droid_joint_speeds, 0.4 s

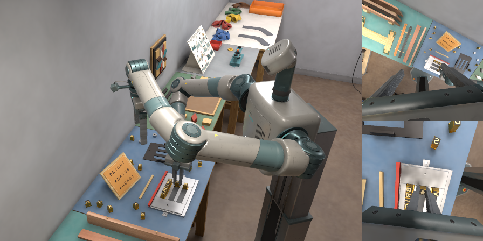R joints 51 58 -97 127 -133 72 21, 360 -286 41, 0 1 -100, -83 55 0, 19. L joints 107 1 -80 78 105 -103 81, 569 -103 544, 0 0 -100, 0 -100 0, 128. Torso joints 934. Base. Camera 729 989 1359, -23 -79 -57, -96 26 3

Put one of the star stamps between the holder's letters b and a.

[0.00, -0.02, -0.01, 0.00, 0.00, 0.03, -0.01, 0.75, 0.00, 0.00, 0.00, 0.00, 0.00, 0.00, 0.00, 0.00, 0.000, 0.000, 0.000, 0.000]
